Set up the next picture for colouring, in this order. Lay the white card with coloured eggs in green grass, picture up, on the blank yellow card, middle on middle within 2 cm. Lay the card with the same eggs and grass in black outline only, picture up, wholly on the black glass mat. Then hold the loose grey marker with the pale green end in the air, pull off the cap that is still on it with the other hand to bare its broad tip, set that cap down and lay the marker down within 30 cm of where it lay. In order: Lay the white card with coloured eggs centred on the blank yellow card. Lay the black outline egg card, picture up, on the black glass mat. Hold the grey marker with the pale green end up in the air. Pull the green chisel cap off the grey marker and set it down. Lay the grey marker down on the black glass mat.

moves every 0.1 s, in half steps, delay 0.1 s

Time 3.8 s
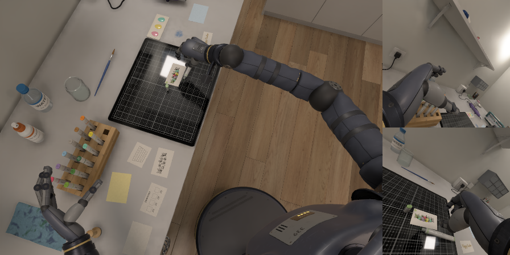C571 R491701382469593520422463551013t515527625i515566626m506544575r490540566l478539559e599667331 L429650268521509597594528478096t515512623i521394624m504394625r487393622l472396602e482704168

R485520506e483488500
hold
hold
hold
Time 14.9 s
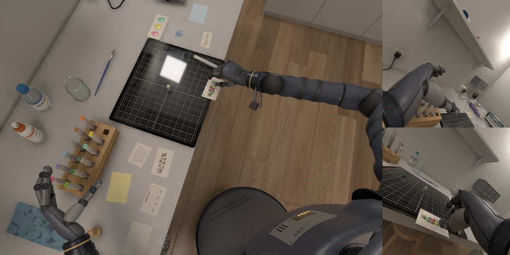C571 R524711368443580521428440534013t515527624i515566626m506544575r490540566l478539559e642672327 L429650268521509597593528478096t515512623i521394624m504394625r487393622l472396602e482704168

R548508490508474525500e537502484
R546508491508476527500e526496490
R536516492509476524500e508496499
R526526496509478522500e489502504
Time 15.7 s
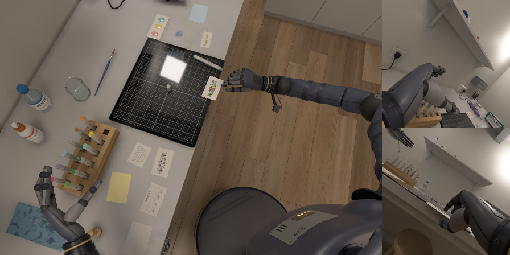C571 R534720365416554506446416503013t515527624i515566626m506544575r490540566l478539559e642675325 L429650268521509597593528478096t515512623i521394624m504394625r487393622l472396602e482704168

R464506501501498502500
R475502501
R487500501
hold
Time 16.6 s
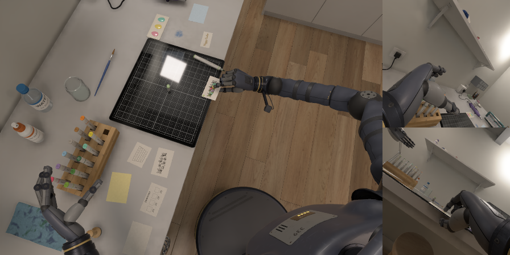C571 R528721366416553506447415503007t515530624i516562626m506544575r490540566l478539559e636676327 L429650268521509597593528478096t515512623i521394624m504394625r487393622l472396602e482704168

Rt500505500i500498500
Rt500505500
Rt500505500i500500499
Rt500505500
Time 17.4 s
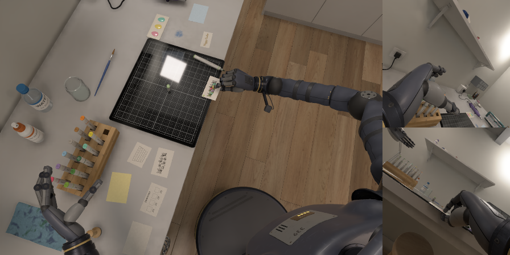C571 R528721366416553506447415503000t515541625i516560626m506544575r490540566l478539559e636676327 L429650268521509597593528478096t515512623i521394624m504394625r487393622l472396602e482704168

Rt500504498
Rt500504499m500500497r500500497l501500497
Rt500504499i501492498m500500497r500500497l500500498
Rt500505498i501491497m500500497r500500497l500500498
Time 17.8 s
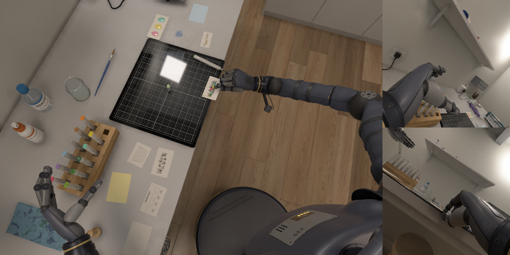C571 R528721366416553506447415503000t515544623i516558625m506544571r490540562l479540556e636676327 L429650268521509597593528478096t515512623i521394624m504394625r487393622l472396602e482704168

Rt501506498i502490497m500500497r500500497l500500498
R500502500t501507497i502489496m500500497r500500497l500501498
R499494498m500500497l500501498
R499480496499498498500m500500497r500501498l500501498
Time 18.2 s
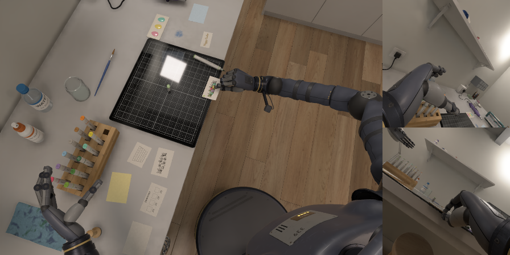C571 R528720366416553506447415503000t516545623i516557625m506544567r490540559l479540554e637676327 L429650268521509597593528478096t515512623i521394624m504394625r487393622l472396602e482704168

R489454489500496494500i501491497m500500497l500501498
R477432481500496489500m500500497e518444519
R460422470500494485500m500501498r499501499l500501499e508432525
R446426461500494483500e494438524
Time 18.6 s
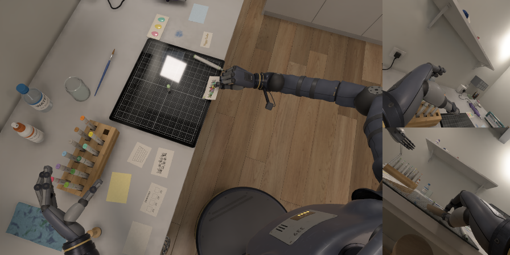C571 R525710363419558504442419502000t516544623i516555625m506545564r490541557l478542552e639666330 L429650268521509597593528478096t515512623i521394624m504394625r487393622l472396602e482704168

R432442453500494483500e473444525
R422460449500494485500r500501499e454454525
R414470446500494485500
R413472442500494485500
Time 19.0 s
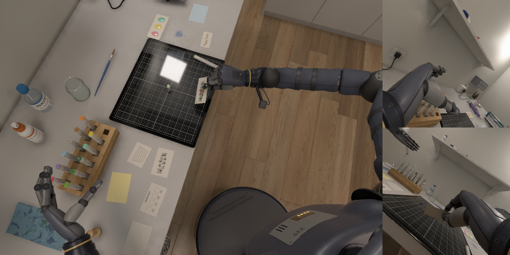C571 R510699352426568500432426499000t516544623i516555625m506545563r490542556l478542551e630656335 L429650268521509597594528478096t515512623i521394624m504394625r487393622l472396602e482704168

R413474442500494485500
R413474442501494487500
R416478438500494489500
R422486434501494491500
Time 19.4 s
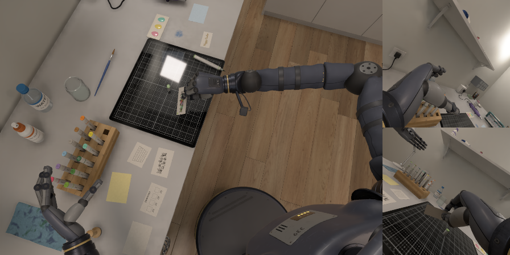C571 R491694339434575497425434495000t516544623i516555625m506545563r490543556l478542551e614650337 L429650268521509597593528478096t515512623i521394624m504394625r487393622l472396602e482704168

R430496426500492496500
R438502419500492500500
R443510415499492503500
R446512412498492505500
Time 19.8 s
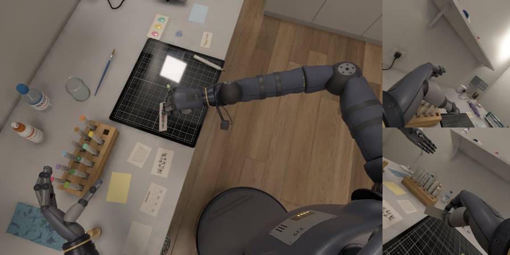C571 R477694322437577493424436491000t516544623i516555625m506545563r490543556l478542551e601655335 L429650268521509597594528478096t515512623i521394624m504394625r487393622l472396602e482704168

R446512412498492505500
R444512412498492505500
R444512412500492506500
R446512412500492506500
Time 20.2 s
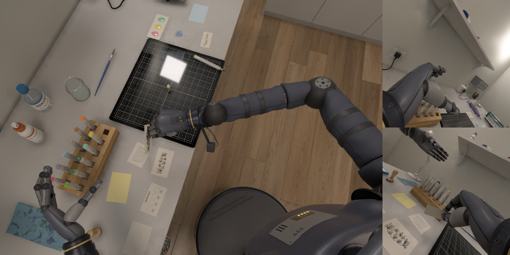C571 R466696305435575489426434487000t516544623i516555625m506545563r490543556l478542551e592664330 L429650268521509597594528478096t515512623i521394624m504394625r487393622l472396602e482704168

R446512412498492505500
R444512412498492505500
R447512413500492504500
R452510420500492504500
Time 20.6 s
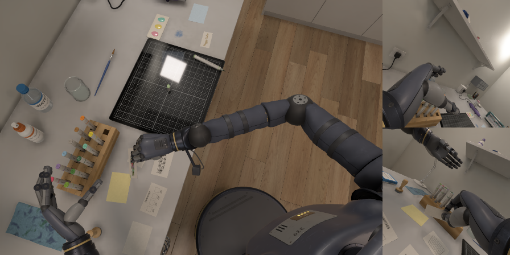C571 R452699284433572483430431483000t516544623i516555625m506545563r490543556l478542551e576675317 L429650268521509597594528478096t515512623i521394624m504394625r487393622l472396602e482704168

R464506441
R477504464499498503500
R490502485
hold
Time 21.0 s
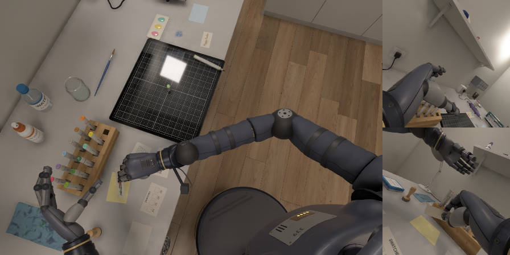C571 R445700272432571481432429481000t516544623i516555625m506545563r490543556l478542551e570678311 L429650268521509597594528478096t515512623i521394624m504394625r487393622l472396602e482704168

hold
hold
R493506498
R481514495
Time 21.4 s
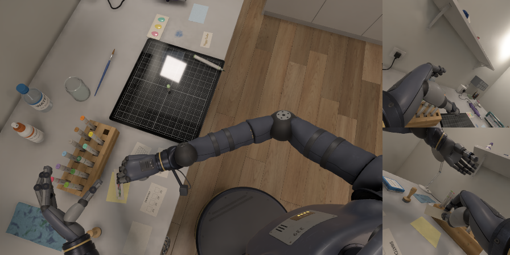C571 R445701272432571481432429481000t516544623i516555625m506545563r490543556l478542551e569678310 L429650268521509597593528478096t515512623i521394624m504394625r487393622l472396602e482704168

R468526489
R463532489
R475532491
R490528497
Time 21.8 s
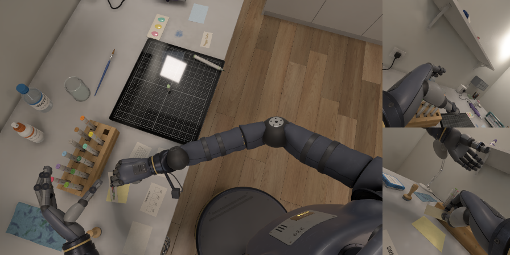C571 R438707270432571481432429481000t516544623i516555625m506545563r490543556l478542551e563678304 L429650268521509597594528478096t515512623i521394624m504394625r487393622l472396602e482704168

R505524502
R515522505
R515520505
R512518504
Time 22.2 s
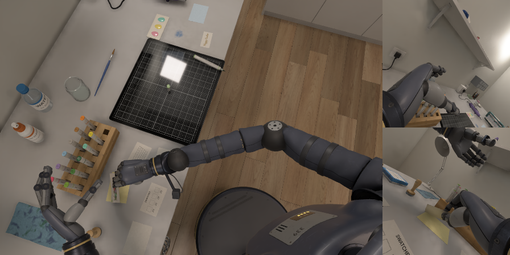C571 R440712270432571481432429481000t516544623i516555625m506545563r490543556l478542551e565681304 L429650268521509597593528478096t515512623i521394624m504394625r487393622l472396602e482704168

R509514501
R505510502
hold
hold
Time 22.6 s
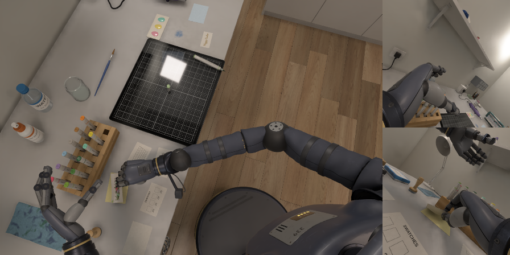C571 R441714271432570481432429481000t516544623i516555625m506545563r490543556l478542551e566683303 L429650268521509597593528478096t515512623i521394624m504394625r487393622l472396602e482704168

R502500499
hold
hold
R500500500t500505498i501494498
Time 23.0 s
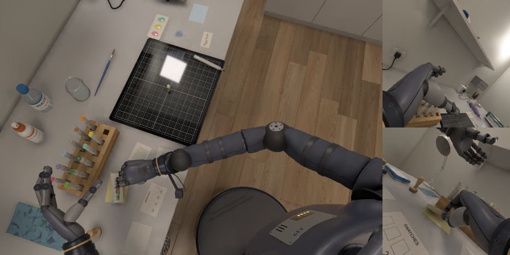C571 R441714271432571481432429481000t516544623i516555625m506545563r490543556l478542551e566683304 L429650268521509597594528478096t515512623i521394624m504394625r487393622l472396602e482704168

Rt500502499i500498499
Rt500499500i500501500
Rt500498500i500502500
Rt500497500i499503500
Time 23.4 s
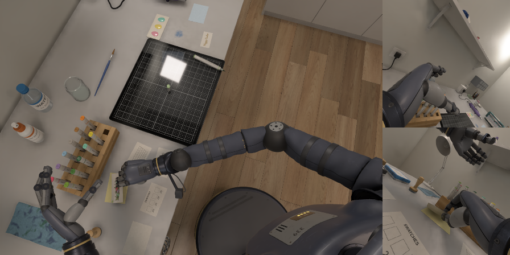C571 R441714271432571481432429481000t515542623i516557625m506545563r490543556l478542551e566683303 L429650268521509597594528478096t515512623i521394624m504394625r487393622l472396602e482704168

Rt500496500i499504500
Rt500488501i499509501m500498503r500500503l501498503
Rt500488501i500507500m500499504r500499504l500499503
Ri500504500m500499507r500498507l500499504
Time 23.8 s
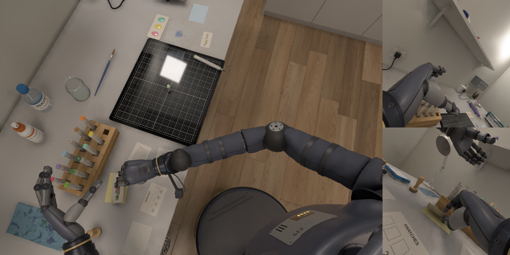C571 R441714271432571481432429481007t515532624i515565625m506544566r490542559l478541553e566683303 L429650268521509597594528478096t515512623i521394624m504394625r487393622l472396602e482704168

Rt500496500m500500504r500500504l500499502
Rt500498500r500500503l500500502
Rm500500502r500500502l500500502
Rr500500502
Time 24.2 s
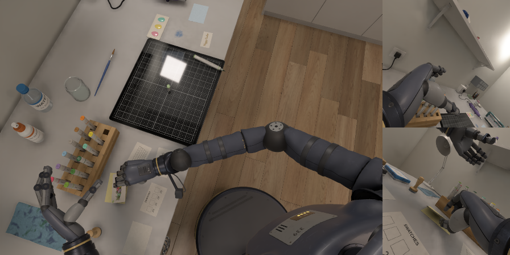C571 R441714271432571481432429481012t515528624i516566625m507544570r490541563l478540556e566683303 L429650268521509597594528478096t515512623i521394624m504394625r487393622l472396602e482704168

Rm500500502r500500502l500500502
Rm500500502
R500500500m500500502r500499501l501500501
R494500500m500500502r500499501
R487500501l501499501
